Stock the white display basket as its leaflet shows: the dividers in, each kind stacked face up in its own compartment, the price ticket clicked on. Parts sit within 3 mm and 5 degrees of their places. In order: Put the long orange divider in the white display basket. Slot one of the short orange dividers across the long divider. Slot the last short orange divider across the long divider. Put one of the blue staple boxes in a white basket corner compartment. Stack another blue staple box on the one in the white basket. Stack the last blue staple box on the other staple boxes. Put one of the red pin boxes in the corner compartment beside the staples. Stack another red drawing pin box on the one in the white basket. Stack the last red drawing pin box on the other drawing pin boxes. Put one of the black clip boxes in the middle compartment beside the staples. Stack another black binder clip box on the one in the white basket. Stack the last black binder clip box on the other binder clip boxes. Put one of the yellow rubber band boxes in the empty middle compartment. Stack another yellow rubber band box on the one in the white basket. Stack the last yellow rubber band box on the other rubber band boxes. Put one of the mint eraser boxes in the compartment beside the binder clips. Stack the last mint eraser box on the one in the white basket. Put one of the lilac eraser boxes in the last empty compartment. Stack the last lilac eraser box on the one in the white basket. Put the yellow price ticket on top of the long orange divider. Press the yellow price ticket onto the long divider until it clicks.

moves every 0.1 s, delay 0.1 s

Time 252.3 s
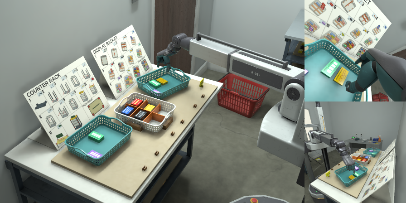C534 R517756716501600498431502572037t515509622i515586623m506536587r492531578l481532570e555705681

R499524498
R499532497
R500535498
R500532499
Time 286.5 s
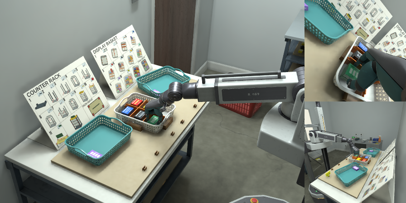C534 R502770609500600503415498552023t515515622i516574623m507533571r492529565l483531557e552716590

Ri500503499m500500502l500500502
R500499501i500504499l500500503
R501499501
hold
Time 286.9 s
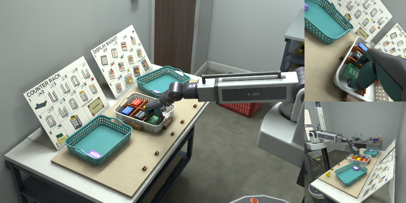C534 R502770608500600503415498552021t515518622i516575623m507533575r492529568l483531559e552715590

R500499501
Ri500504500
hold
Ri499504500
R500494501
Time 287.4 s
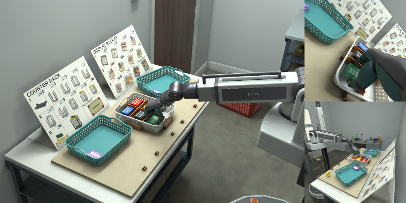C534 R502769608500600503415498552021t515518622i516576622m507533575r493529568l483531561e552715590

R500487501
R500476501i500503501
R499468499500499500500i500500501
R492469493501494500500t500501500i500498500m500502506r499500503l500500502
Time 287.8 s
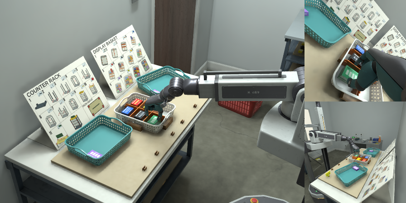C534 R502762608500600503415498552023t515518622i515580623m507533575r493529568l483531561e552710590

R484476485501487499500i500497500m499502508
R474487475501480499500m500501503r499500503l500500506
R467495468501475500500i500498500m500501503r500501503
R464499465501472500500m500501503r500501503
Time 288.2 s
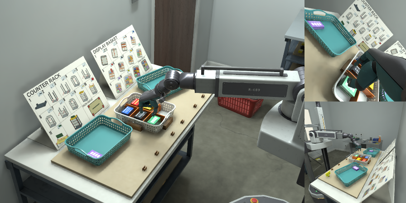C534 R494753599500600506405498531022t515519622i515577623m507534581r492529572l482531564e547702588

R463501464501472500500r500501503
R463502464501472500500m499501503r500501503l500501502
R464502464501471501500m500501503l500501502
R464501464501471501500m500501503r500501502l500501502
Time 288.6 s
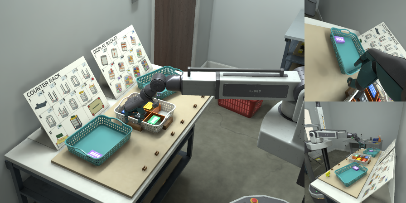C534 R478753583498600508401499490022t515519622i515576623m506535584r492530576l482531567e533702583

R464501464501472501500l500501503
R463501464500472501500
R463502464500472501500
R464502465500472502500
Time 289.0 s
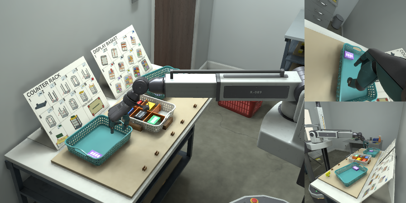C534 R462753567494599509414499450022t515519622i515576623m506536587r492531578l482532570e514702579

R466503467500473502500
R471504471500477502500
R476505477500482501500
R484505485499488501500
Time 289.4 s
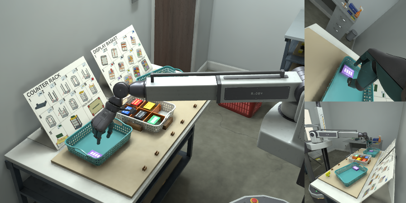C534 R448755553489599508438499422022t515519622i515576623m506536587r492531578l482532570e495704573

R491504492499493501500
R496502497500496501500
hold
hold
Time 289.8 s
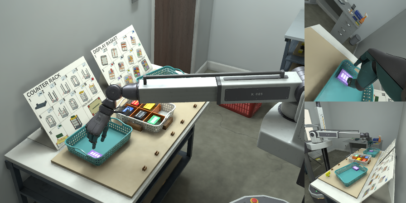C534 R444756550487599507446499416022t515519622i515576623m506536587r492531578l482532570e487705571

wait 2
R500506500t500502500i500497500
R500513500t500507499i500492500m500499498r500500498l501500499
R500522500t500502500i500498500m499500500r499500500l500500501
R499529500i499502500
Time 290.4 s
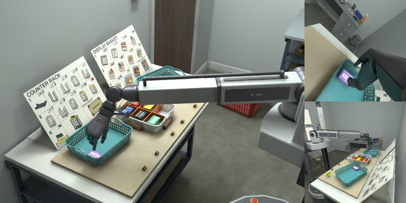C534 R444759550487599507446499416018t515521622i515572623m506536586r492531578l482532570e487708571

R499532500m500501501
R500530500
R501523501r500500499
R500513501i500501500
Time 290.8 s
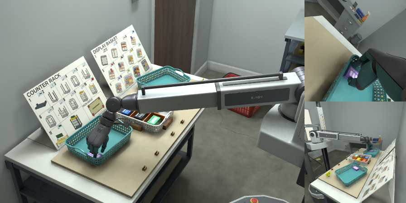C534 R443771549487599507446498416019t515521622i515574623m506536587r491531579l482532570e487719571

R500506501
hold
hold
hold
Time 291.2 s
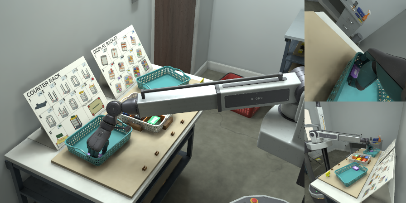C534 R443776549487599507446498416020t515521622i515575623m506537587r491531578l482532570e487723571

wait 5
Rt501500499
Rt501503499i501491499
Rt500505500i501488499
Rt500502500i500493500
Rt501510498i501490499m500499498r500500498l501500499
Rt501516496i502485498m500498496r501499496l502499496
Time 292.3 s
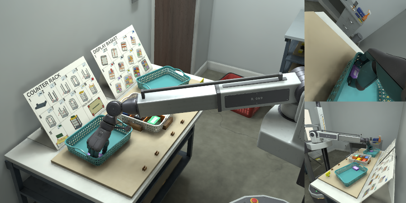C534 R443776549487599507446498416019t515520622i515571623m506537587r491531578l482532570e487723571

Rt502518495i503482497m500498496
Ri502483497m500498496r500499496l502499496
Rt501516496m500498496r500499496l502499496
Rm500498496r500499496l501499496
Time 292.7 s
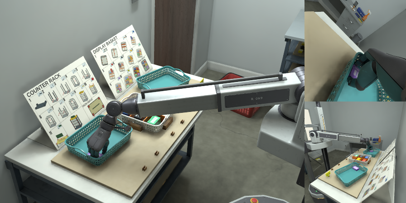C534 R443776549487599507446499416017t515520622i515570623m506535583r492530575l483531566e487723571

Rm500499496r500499496l501499496
Rm500499496r500499496l501500497
R500497501m500499496r500499496l501500497
R500491501m500499496r500499496
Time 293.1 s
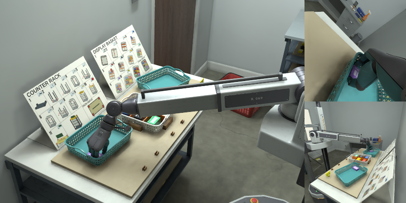C534 R443776549487599507446498416016t515520622i515570623m506533579r492529571l484530562e487723571

R501482501m500499496r500499496l500501498
R501469501
R500459501m500500497r500500497l500501499
R501456503499501499500
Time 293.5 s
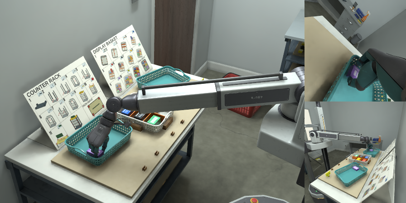C534 R443768549487599507446498416016t515520622i515570623m507532573r492528567l484530558e487716571

R505460507499504499500m500500497r500500497
R515470518498510498500
R525482529497515496500
R531491538496519495500
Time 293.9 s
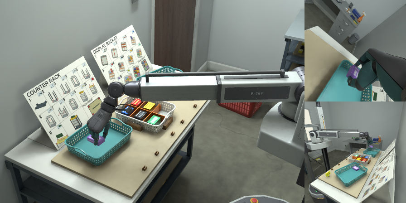C534 R445753551488599506442498419016t515520622i515570623m507532571r492528565l484531557e491702573

R534498542495522495500
R535500543495523495500
R535500543495523496500
R535500543494522496500
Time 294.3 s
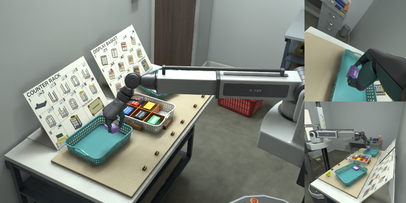C534 R461750569497600500418498443016t515520622i515570623m507532570r492528565l483531557e508700585

R536501543494522496500
R536501543494523497500
R536500543494523498500
R536500543494522498500
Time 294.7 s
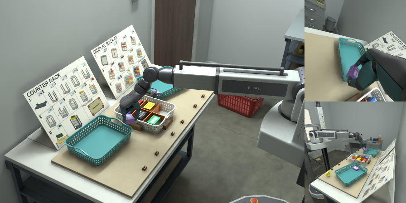C534 R477750587500600491403498474016t515520622i515570623m507532570r492528565l483531557e527701597

R536500543494522499500
R536500543494523500500
R536500543494523500500
R536501543494522500500
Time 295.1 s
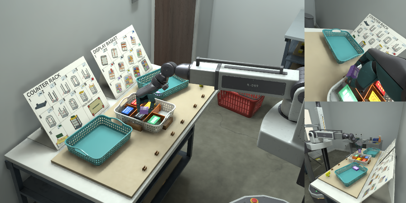C534 R491750602497598482400498504016t515520622i515570623m507532570r492528565l483531557e547701607

R535502541494521501500
R530503535495519501500
R524503528496515501500
R515502519498510501500
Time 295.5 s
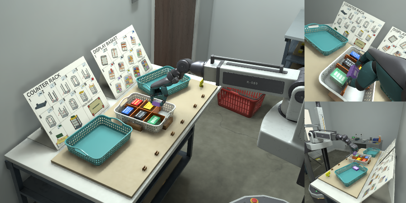C534 R508751621487596474408498539016t515520622i515570623m507532570r492528565l483531557e563703615

R508501512499505500500
R504501506500502500500
hold
hold
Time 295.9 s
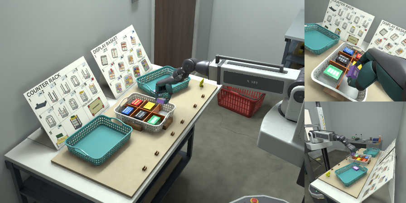C534 R512751626483595473412498548016t515520622i515570623m507532570r492528565l483531557e568704617

hold
hold
R500506501501500499500
R500513501503500498500
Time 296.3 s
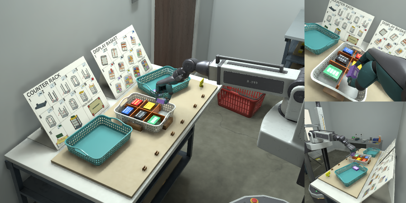C534 R512751626483595474412498548016t515520622i515570623m507532570r492528565l483531557e568704617

R499521501504500497500
R499527502505501497500
R499530501
R500528501501500499500
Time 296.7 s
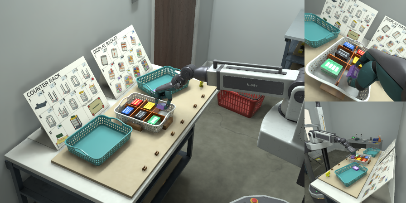C534 R512762627487597480413499549016t515520622i515570623m507532570r492528565l483531557e567710615

R501521501
R501513501
R500505501
hold
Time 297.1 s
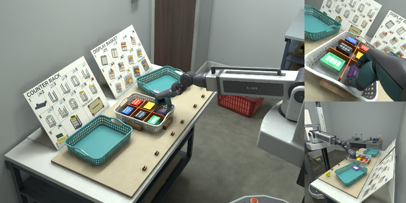C534 R512770627488597480413499549016t515520622i515570623m507532570r492528565l483531557e566717615

R500500501
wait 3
Rt501509498i501492499r500500499
R500501501t500501500i500501500r500500499
Rt500499500r499500500
